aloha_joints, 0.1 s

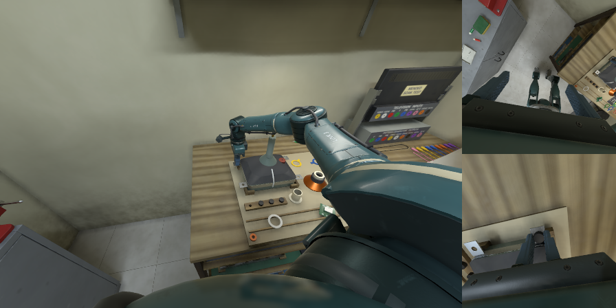R joints 84 43 -110 54 -79 67 -56, 566 -405 66, 1 0 -100, 91 -42 1, 20. L joints 146 11 -138 48 -31 108 -158, 500 182 565, 0 0 -100, 0 -100 0, 110. Torso joints 423. Base. Head -34 39. Camera 100 -49 583, 64 -44 -62, -57 -82 0
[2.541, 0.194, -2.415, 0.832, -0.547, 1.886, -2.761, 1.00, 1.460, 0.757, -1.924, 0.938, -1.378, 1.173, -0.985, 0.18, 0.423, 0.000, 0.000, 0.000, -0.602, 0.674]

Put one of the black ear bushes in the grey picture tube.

[2.540, 0.193, -2.415, 0.830, -0.547, 1.886, -2.761, 1.00, 1.458, 0.756, -1.924, 0.936, -1.378, 1.171, -0.985, 0.28, 0.423, 0.000, 0.000, 0.000, -0.601, 0.674]
